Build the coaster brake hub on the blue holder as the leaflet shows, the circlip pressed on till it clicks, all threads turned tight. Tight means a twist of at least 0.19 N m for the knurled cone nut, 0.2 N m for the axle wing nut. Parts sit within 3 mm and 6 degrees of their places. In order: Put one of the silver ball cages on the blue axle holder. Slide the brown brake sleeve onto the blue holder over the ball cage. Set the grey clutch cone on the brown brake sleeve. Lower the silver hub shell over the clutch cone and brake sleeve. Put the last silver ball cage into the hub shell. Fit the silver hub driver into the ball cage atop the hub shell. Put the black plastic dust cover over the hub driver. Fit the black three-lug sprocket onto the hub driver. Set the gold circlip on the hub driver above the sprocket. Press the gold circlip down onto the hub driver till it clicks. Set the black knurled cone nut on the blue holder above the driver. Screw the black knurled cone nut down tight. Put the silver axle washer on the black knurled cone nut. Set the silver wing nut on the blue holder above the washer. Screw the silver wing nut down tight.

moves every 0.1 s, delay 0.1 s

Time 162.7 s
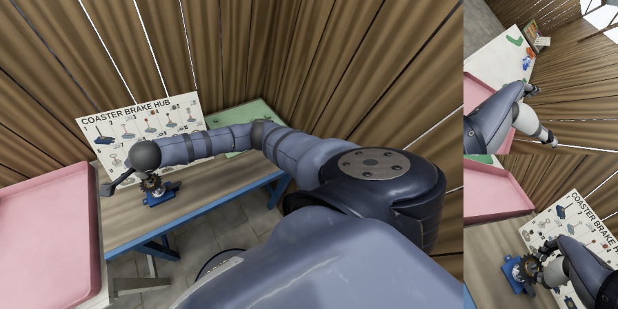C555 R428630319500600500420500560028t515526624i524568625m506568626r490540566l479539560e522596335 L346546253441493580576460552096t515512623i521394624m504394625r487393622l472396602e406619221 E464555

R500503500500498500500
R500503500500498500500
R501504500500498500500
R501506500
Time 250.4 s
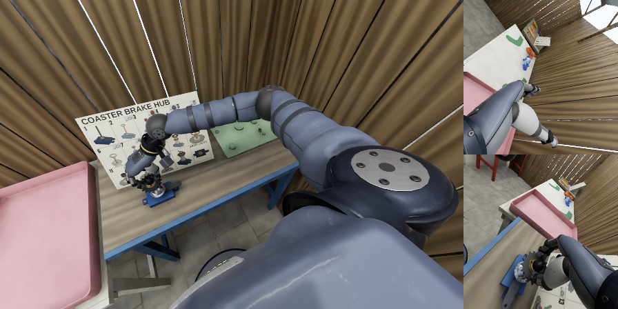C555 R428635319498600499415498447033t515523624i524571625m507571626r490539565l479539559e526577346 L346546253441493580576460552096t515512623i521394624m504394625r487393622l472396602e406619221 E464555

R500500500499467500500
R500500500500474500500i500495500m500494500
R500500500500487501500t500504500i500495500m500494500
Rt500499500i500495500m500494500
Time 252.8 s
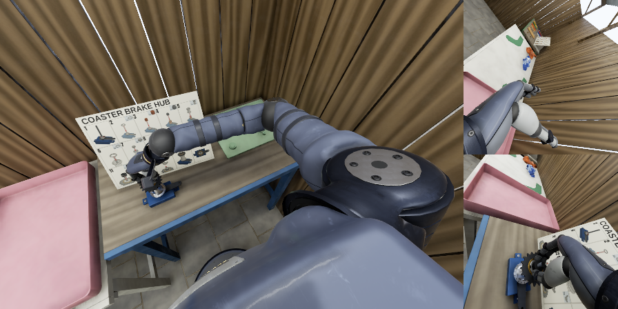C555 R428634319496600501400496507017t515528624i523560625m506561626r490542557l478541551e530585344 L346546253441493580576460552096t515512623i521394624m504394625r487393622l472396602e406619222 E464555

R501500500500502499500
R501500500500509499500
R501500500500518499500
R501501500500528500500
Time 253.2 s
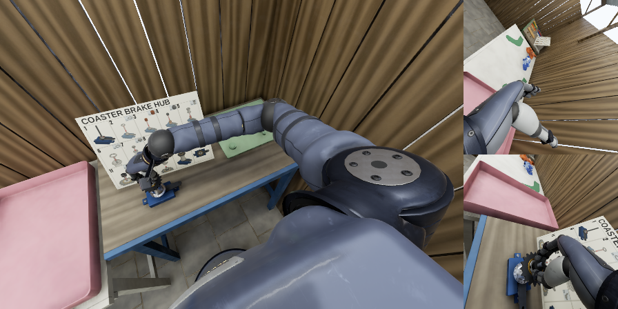C555 R428634319496600501401496513018t515528624i523560625m507561626r490542556l478541551e530586343 L346546253441493580576460552096t515512623i521394624m504394625r487393622l472396602e406619222 E464555

R501501500500534500500
R501500500500537499500e478516486
R501501500500538499500
R501501500500538499500
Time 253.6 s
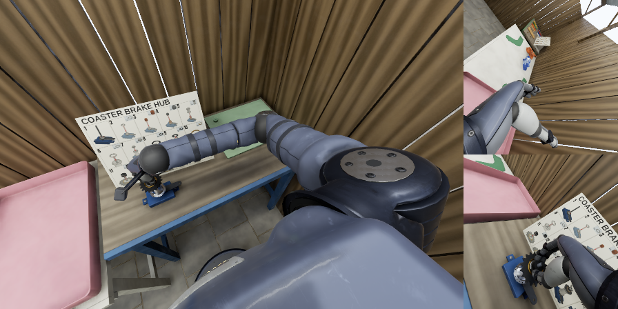C555 R428634319497600502418496557018t515528624i523560625m507561626r490542556l478541551e523593338 L346546253441493580576460552096t515512623i521394624m504394625r487393622l472396602e406619222 E464555

R502500500500535499500
R502500499500528499500e477507485
R501500499500519499500
R502500499500509499500
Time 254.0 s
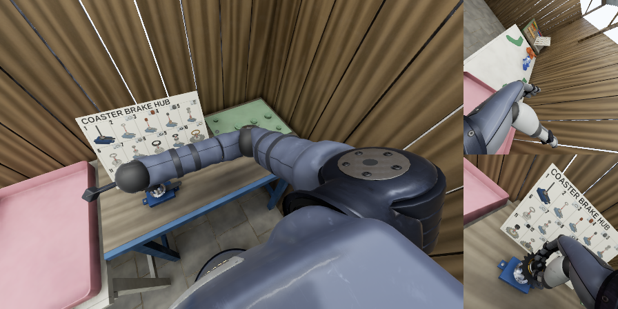C555 R428634319498600504456496590018t515528624i523560625m507561626r490542556l478541551e513598330 L346546253441493580576460552096t515512623i521394624m504394625r487393622l472396602e406619222 E464555

hold
hold
R502500499499496500500t503519495i499490497m499488495r500501500
R502500499499493500500t502508498i499496499m499494498
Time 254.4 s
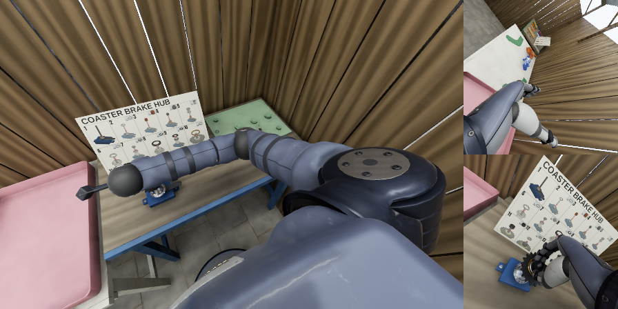C555 R428634319498600504464496593018t515528624i523560625m507561626r490542556l478541551e510599329 L346546253441493580576460552096t515512623i521394624m504394625r487393622l472396602e406619221 E464555

R501500499500494499500t499500500i499500500m500501500r500499500
R501500499500495499500t499498500i499502500m500502500r500499500
R501500499499487500500t499497500i500502500m500503500
R501501499499475500500t499496500i500503500m500504500
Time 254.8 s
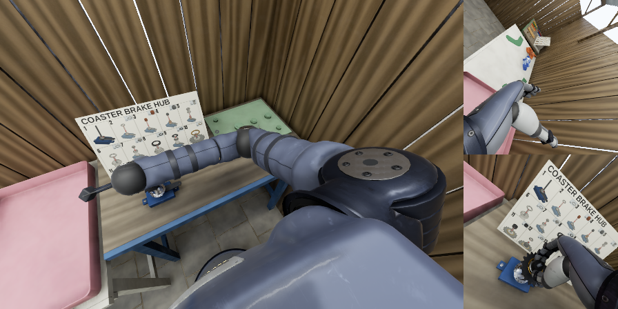C555 R428634319498600504456496590021t515526625i523562626m507563626r490542556l478541551e512598330 L346546253441493580576460552096t515512623i521394624m504394625r487393622l472396602e406619222 E464555

R501501500500460500500t500494499i500507499m500509499r500499502l500499502e530484522
R500501500500448500500t500498500i500508499m500509499r500499506l500499503
R500500500499447500500i500505500
R500499500499450500500t500502500m500501500l501499505e522468521
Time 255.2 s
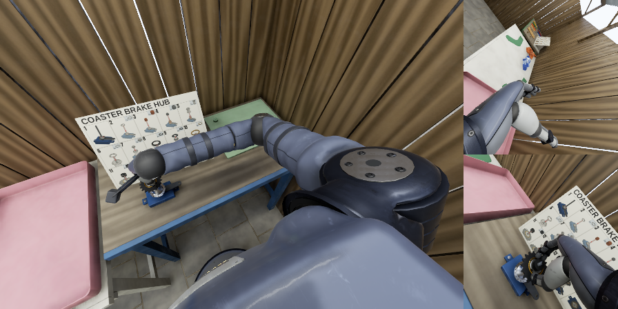C555 R428635319498600502415497552034t515521624i523569625m507571625r490541559l478540553e524592339 L346545253441493580576460552096t515512623i521394624m504394625r487393622l472396602e406619222 E464555

R500499500499454501500m500498500r500500502
R500498501499460501500t500501500i500499500r500500502l500499504
R500498501499463500500r500500502l500500502
R499499501500464500500r500500502
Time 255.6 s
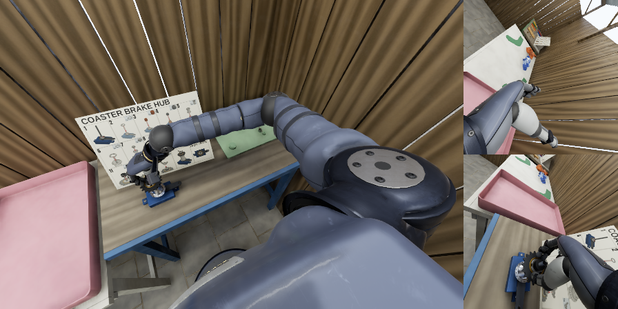C555 R428635318497600500401497486033t515523624i523571626m507571625r490541563l479539558e530580345 L346545253441493580576460552096t515512623i521394624m504394625r487393622l472396602e406619222 E464555

R498499501499464501500r500500502
R499499500499463501500l500500501
R499499499499464501500t500505500i500494500m500495500
R500499500500467500500
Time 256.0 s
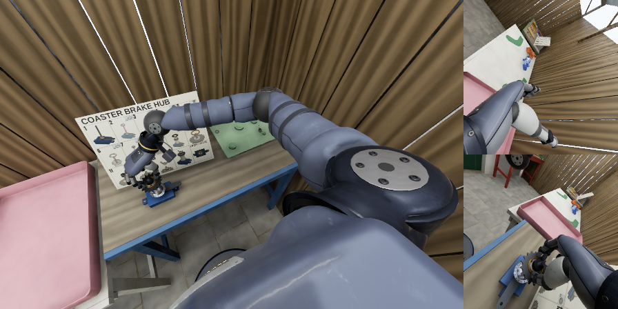C555 R428634318498600498423497436032t515523624i523570626m507571625r490541566l478539559e524578345 L346546253441493580576460552096t515512623i521394624m504394625r487393622l472396602e406619222 E464555

R500500500500474500500i500494500m500495500
R500500500500486500500t500499500i500494500m500495500
Rt500499500i500494500m500495500
Ri500494500m500495500
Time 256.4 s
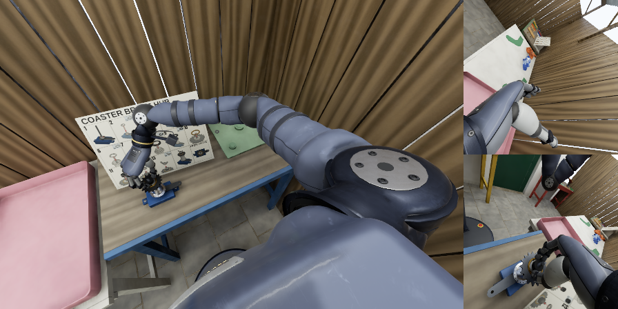C555 R428634318498600497452496412023t515526625i524563626m507565625r490541566l478539560e516579342 L346546253441493580576460552096t515512623i521394624m504394625r487393622l472396602e406619222 E464555

R500500500t500502500i500498500m500499500
Rt500510498i499495498m499497498r500500499l501500499
Rt501517496i499493497m499494497r500500497l501500497
Rt502521494i498490496m499492496
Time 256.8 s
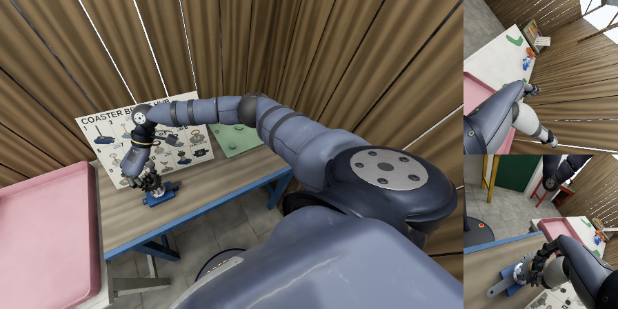C555 R428634318498600497452496412020t515526625i524560626m506562625r490541565l479539559e515579342 L346545253441493580576460552096t515512623i521394624m504394625r487393622l472396602e406619222 E464555

R500500500500503500500r500500497l501500497
R500500500500510500500t501521493i498488496m500490496r500500497l501500498e509497504
R500500500500519500500l500500498
R499500501500529500500t503521493r500500497l500500498
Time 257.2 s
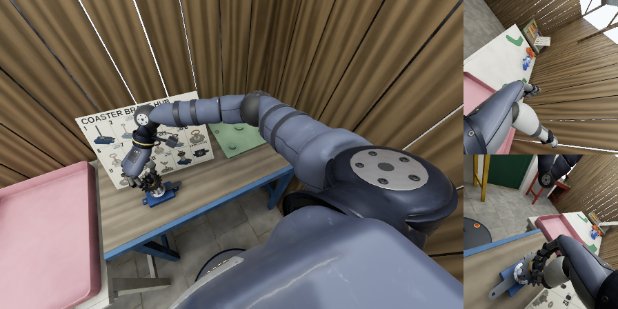C555 R428634318498600497443497418018t514528624i524559625m506562625r490541561l479539556e517579343 L346546253441493580576460552096t515512623i521394624m504394625r487393622l472396602e406619222 E464555

R500500501500535500500m499489496l500500498
R500500501500537501500t505516496i497491497m499491497r500501497l500501498
R500500500500537501500t505515496l500501498e518502503
R500500500500537500500t506518495i497489496m500491496r499501498l500501498
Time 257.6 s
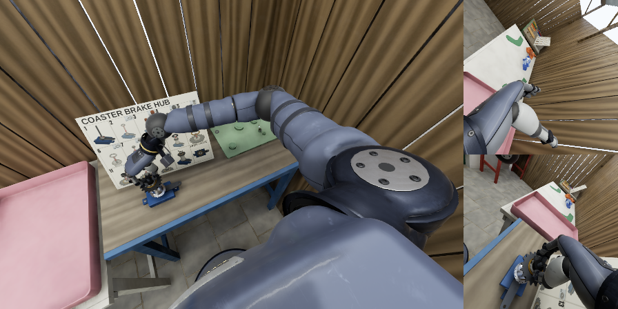C555 R428634319497600499410497457017t513529624i524560626m506562625r490541558l479540553e526577346 L346546253441493580576460552096t515512623i521394624m504394625r487393622l472396602e406619222 E464555

R500500501500535500500t506516496i498490497r499501498e507514496
R500500501500528500500t506518495i498489496l500501499
R500500501500519500500r500501499
R500500501500509500500r500501499
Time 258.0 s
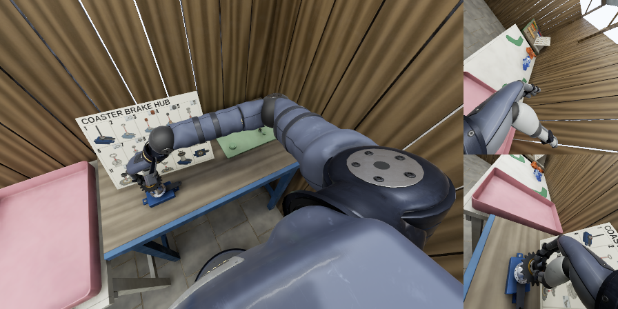C555 R428634319496600500400496501017t513529624i525559626m506562625r490542556l478541551e530582345 L346546253441493580576460552096t515512623i521394624m504394625r487393622l472396602e406619222 E464555

R500500501500503500500t507520494i497489496m500490496
Rt508521493i497488495m500489495
hold
R501500501500503500500
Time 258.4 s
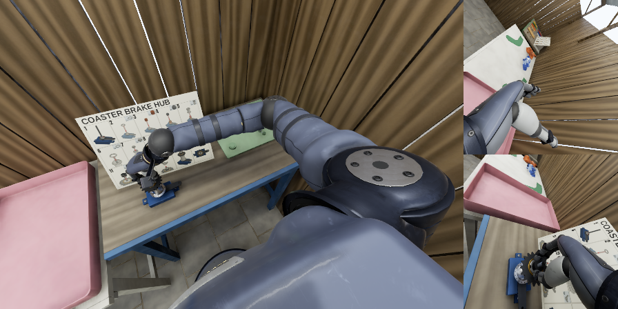C555 R428634319496600500400496506017t513528624i525559625m507562625r490543556l478542551e530583344 L346546253441493580576460552096t515512623i521394624m504394625r487393622l472396602e406619222 E464555

R501500501500510500500
R501500500500519500500
R501500500500529500500
R501500500500535500500e483516488
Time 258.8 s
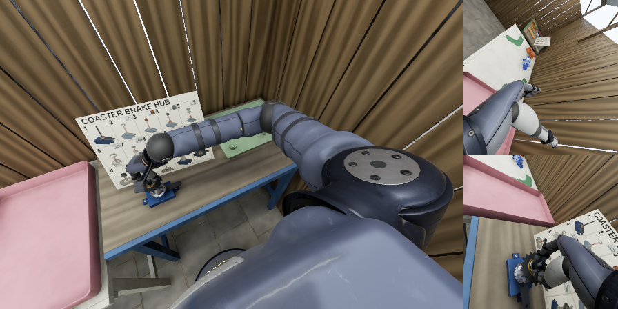C555 R428634319497600501404497527017t514529624i525560625m507562625r490543556l478542551e529586343 L346546253441493580576460552096t515512623i521394624m504394625r487393622l472396602e406619222 E464555

R501500500500538500500
R501500500500538500500t508521493m499488495
R501500500501537500500
R501500501501535499500e471510482
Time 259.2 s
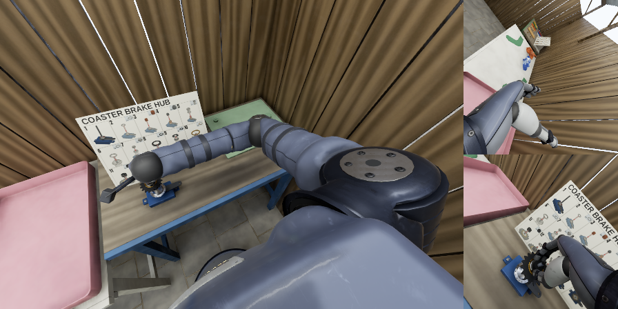C555 R428634319497600502433496574017t514529624i525559625m507563625r490543556l478542551e521594336 L346546253441493580576460552096t515512623i521394624m504394625r487393622l472396602e406619222 E464555

R501500500500528499500
R501500500500518499500
R502500500500509500500t510521493i496487495
hold
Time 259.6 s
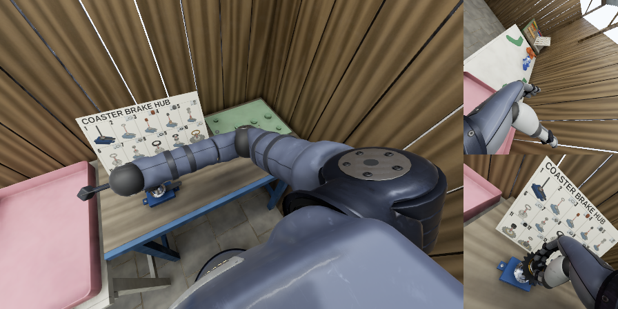C555 R428635319499600503463497593017t513529624i525559625m507563626r490543556l478542551e511597330 L346546253441493580576460552096t515512623i521394624m504394625r487393622l472396602e407619222 E464555

hold
R502500500500496499500t506513497i498492498m499492497
R502500500500493499500t501502500i500498500m500499500
R502500500500495500500t500499500i501501500m500501500
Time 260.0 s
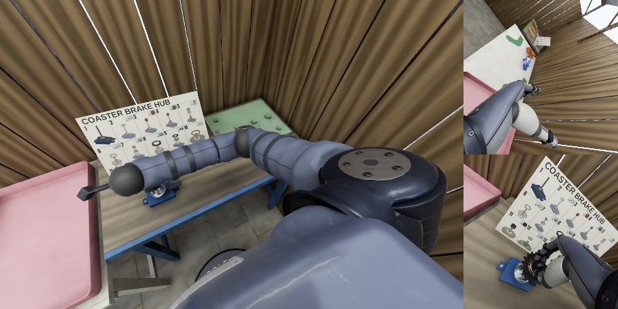C555 R428634319499600503460496592018t514529624i524560626m506563626r490543556l478542551e511598330 L346546253441493580576460552096t515512623i521394624m504394625r487393622l472396602e407619222 E464555

R501500500500496500500t500498500i500502500m500503500
R501500500500487500500t500497499i500503499m500504499
R500500500500474500500t500494500i500508499m500506500r500499501l500499501e520489517
R500500500500459500500t501496500i499509499m500505500r500497503l500499504
